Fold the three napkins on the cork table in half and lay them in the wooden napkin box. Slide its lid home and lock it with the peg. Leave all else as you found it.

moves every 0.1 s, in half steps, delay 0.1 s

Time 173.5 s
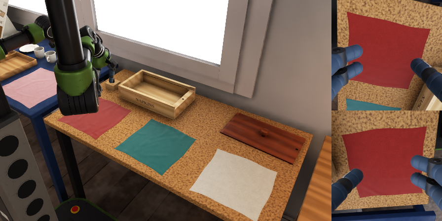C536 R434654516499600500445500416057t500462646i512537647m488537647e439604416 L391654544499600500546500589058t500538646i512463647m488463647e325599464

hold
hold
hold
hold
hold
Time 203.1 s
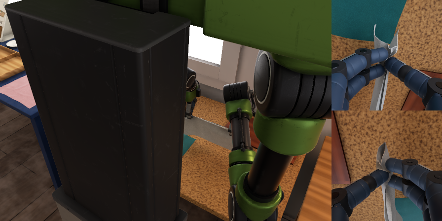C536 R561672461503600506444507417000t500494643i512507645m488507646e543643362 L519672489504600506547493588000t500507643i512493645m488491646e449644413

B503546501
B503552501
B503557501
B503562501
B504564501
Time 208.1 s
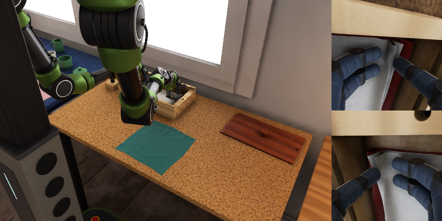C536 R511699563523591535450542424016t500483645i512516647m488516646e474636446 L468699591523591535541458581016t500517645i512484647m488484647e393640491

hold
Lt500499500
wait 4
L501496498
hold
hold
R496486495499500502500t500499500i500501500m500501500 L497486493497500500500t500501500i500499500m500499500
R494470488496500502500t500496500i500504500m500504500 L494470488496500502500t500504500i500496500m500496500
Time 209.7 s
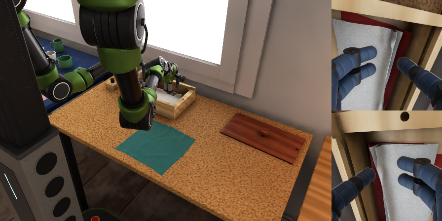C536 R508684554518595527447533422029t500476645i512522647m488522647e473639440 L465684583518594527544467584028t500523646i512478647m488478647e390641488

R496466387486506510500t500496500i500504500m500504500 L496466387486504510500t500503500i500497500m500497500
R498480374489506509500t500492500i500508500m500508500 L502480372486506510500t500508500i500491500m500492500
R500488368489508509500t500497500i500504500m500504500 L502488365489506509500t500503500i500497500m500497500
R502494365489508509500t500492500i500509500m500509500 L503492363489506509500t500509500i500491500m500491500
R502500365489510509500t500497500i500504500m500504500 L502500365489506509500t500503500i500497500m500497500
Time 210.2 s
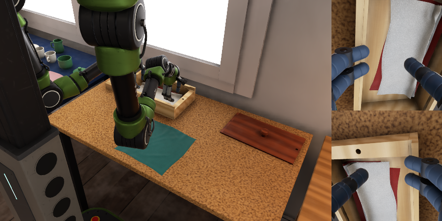C536 R507679528512598518441522422045t500468645i512530647m488530647e471643421 L465679556513598518549478584044t500531646i512470647m488470647e383643477

R502510365489510509500t500494500i500506500m500506500 L503510367489506509500t500507500i500493500m500493500
R503520367487508508500i500504500m500504500 L504520369487506508500
R501532369487508508500 L504530373487506508500
R502540372490508508500 L502540375489506509500
R503544370490508508500 L503544377490506508500
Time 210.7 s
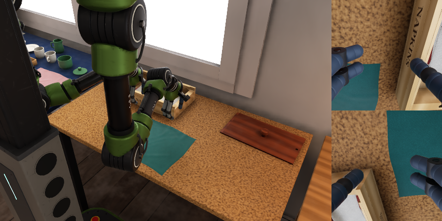C536 R507684500507599509435512425057t500463645i512536647m488536647e465643400 L466683528507599509554488583057t500538646i512464647m488464647e375644471

R502546372490508508500 L503546377490506508500
R502546372490508508500 L503546377490506508500
R501548376490508508500 L503548380488506506500
R501556391491508506500 L502556396491506506500
R500564412492506504500 L500564417491504506500
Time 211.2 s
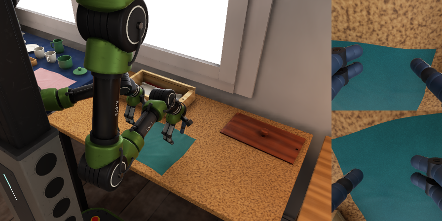C536 R508694473501600502430503428057t500463645i512537647m488537647e453638383 L467694502502600503558497581057t500538646i512464647m488464647e371643471

R500562444 L500562448
R500554473 L500554476
R499540492 L500540493
R498526499 L500526497
R500514500 L498514499
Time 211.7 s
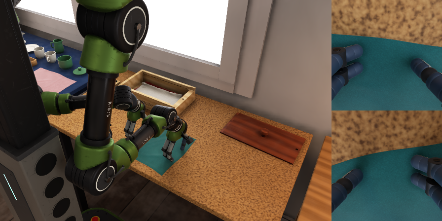C536 R508705466500600500429500429057t500463645i512537647m488537646e449637381 L467705496500600500559500581057t500538646i512464647m488464647e371643471

hold
hold
Li500499500m500499500
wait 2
Rt500508500i500492500m500492500 Lt500492500i500508500m500508500
Rt500512500i500488500m500488500 Lt500488500i500512500m500512500
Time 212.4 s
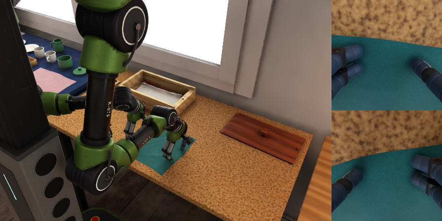C536 R508705466500600500429500429056t500463645i512537646m488537646e450637382 L467705495500600500559500581057t500538646i512464646m488464646e371643471

Lt500488500
Rt500512500i500488500m500488500 Lt500487500i500512500m500512500
R500508500500500500500t500512500i500488500m500488500 Lt500487500i500512500m500512500
Rt500512500i500488500m500488500 Lt500487499i500512500m500512500
R498508499t500501500i500488500m500488500 Lt500492499i500505500m500504500
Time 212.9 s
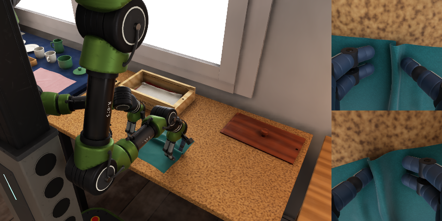C536 R508705466500600500429501429027t500478646i512523647m488522647e450637381 L467705496501600501559499581024t500522646i512481647m488482647e371643471

Rt500502500i500498500m500499500 Lt500493498i500503499m500503499
Rt500507498i500497499m500497499 Lt500491497i500506498m500506498
Rt500512497i500496498m500496498 Lt500490497i500507498m500507498
Rt500513496i500494498m500494498
L499502502t500495498m500505499
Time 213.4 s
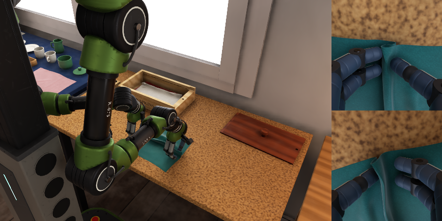C536 R508705466500600500429500429011t500488643i512516645m488516645e449637381 L467705495500600500559500581005t500510643i512488645m488489645e371643471

Ri500496499m500495499 Lt500497499i500504499m500504499
Rt500502500i500497500 Lt500497499
Ri500497500m500496500
Rt500502500 Lt500498500i500502500m500502500
Ri500497500m500497500 Li500502500m500502500
Rt500502500m500497500 Lt500498500
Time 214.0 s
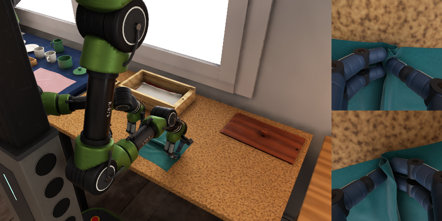C536 R508706465500600500429500429000t500493642i512511644m488510644e449637381 L467705495500600500559500581000t500507642i512491644m488492644e371643471

Rt500502500i500497500 Li500503500m500503500
Rm500497500 Lt500497499
Rt500502500i500497500 Lm500503499
Rm500497500 Lt500497499i500504499m500503499
Rt500502499m500497499
Rt500503499i500497499m500496499
Lt500497499
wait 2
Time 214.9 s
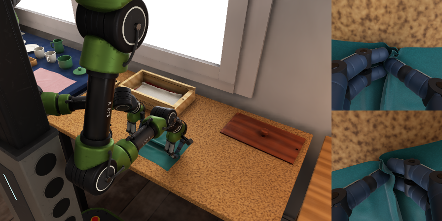C536 R508706465500600500429500429000t500495642i512509644m488509644e449637381 L466705495500600500559500581000t500506642i512493645m488494645e371643471

R500500500 L500498500
R500496500 L500496500m500503499
R500494500 L500494500
R500494500m500496499 L500492500t500497499
R500486500 L498486499
R498478499 L498478499
R498456499 L498458499i500503499
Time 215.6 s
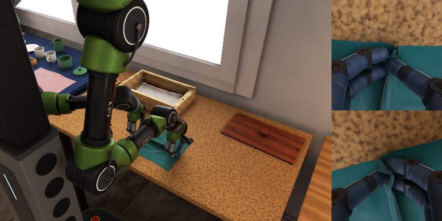C536 R508704466500600500429500429000t500495642i512508644m488508645e449637381 L467704496500600500559500581000t500506642i512493645m488494645e371643471

R498434499 L498436499
R499414502 L499416502
R497404505 L497406505
R490408518500498500500 L490408518
R483418535500496500500 L483418532501498498500
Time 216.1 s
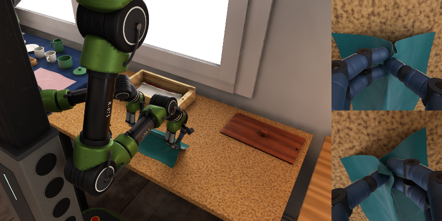C536 R508688466500600500429500429000t500495642i512508644m488508645e450637381 L466688496500600500559500581000t500506642i512494645m488494645e371643471

R473434557501494498500 L471436555501496498500
R463450577501492498500 L463452574503494500500
R454466597501490498500t500503499 L452466593503492500500
R449476611504488498500 L447476607504490498500
R443484619504488498500 L442482614504490498500
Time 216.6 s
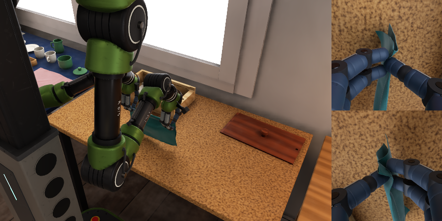C536 R501676481502600501433502425000t500495642i512508644m488508645e462641390 L459676510501600501556498583000t500506642i512494645m488494645e369643469

R442484621504488498500i500497500 L441486615504490498500
R442484621504488498500 L440486617505490496500
R443484619504488498500m500496499 L441486615507490497500
R448486610504488498500 L444486607507492497500
R451488598504490498500t500504499i500497499 L451486595506492499500
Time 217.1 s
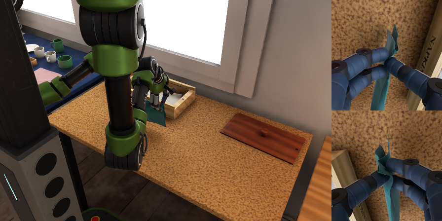C536 R489673507504600503441505420000t500495643i512508645m488508645e468644411 L447673536503600504549495587000t500506642i512494645m488494645e372643468

R463490574504492501500 L462490571
R474492550503494500500m500496499 L474492548503496500500
R487494525t500505498m500495498 L486496524
Ri500496499 L493496510
R497498500
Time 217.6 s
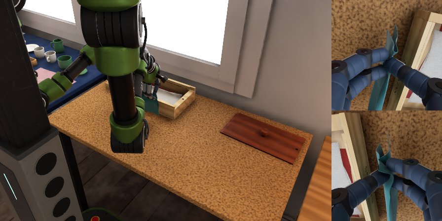C536 R483672521504600505445507417000t500495643i512508645m488508646e469643421 L441672549504600505546493588000t500506642i512494645m488494645e374644470

R498498499502500501500
hold
Ri500496498
hold
hold
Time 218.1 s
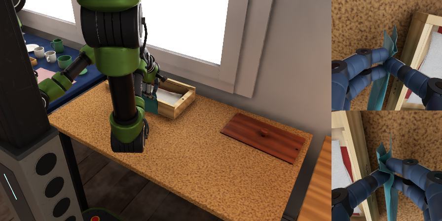C536 R483672521504600506445507417000t500495643i512508645m488508645e469643421 L441672549504600506546493588000t500506642i512494645m488494645e374644470

hold
hold
hold
hold
R507498507504500498500 L507498507504500498500
R517498521505500496500 L515498520505500496500
